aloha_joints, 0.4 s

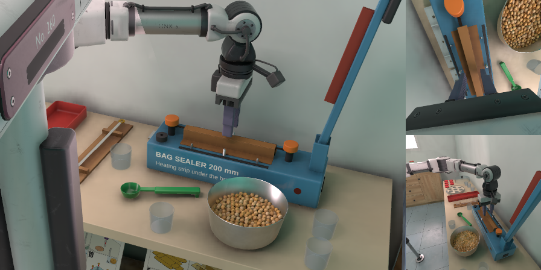R joints -3 92 90 82 -92 -90 26, 706 -363 122, 0 0 -100, -96 26 0, 32. Torso joints 614. Base. Camera -300 -310 710, 85 0 -52, 4 -100 7
[-0.053, 1.602, 1.578, 1.430, -1.600, -1.566, 0.461, 0.29, 0.614, 0.000, 0.000, 0.000]

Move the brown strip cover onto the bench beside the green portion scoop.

[-0.053, 1.569, 1.596, 1.430, -1.570, -1.544, 0.459, 0.29, 0.614, 0.000, 0.000, 0.000]
